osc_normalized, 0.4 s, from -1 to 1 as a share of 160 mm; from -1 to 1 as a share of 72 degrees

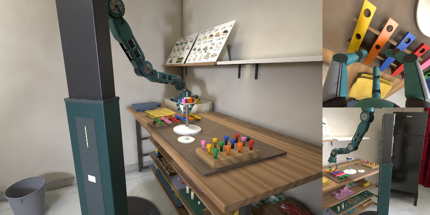R 501 -244 78, 2 2 -100, -72 69 0, 50, tips 0 -34 152, 29 17 152, -29 17 152. Base. Camera -741 -651 401, 88 42 -21, 43 -90 -3

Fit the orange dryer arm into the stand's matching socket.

[0.001, -0.002, -0.155, 0.004, -0.008, 0.000, 0.42, 0.000, 0.027, 0.000, -0.024, -0.015, 0.000, 0.019, -0.013, 0.000, 0.000, 0.000, 0.000]
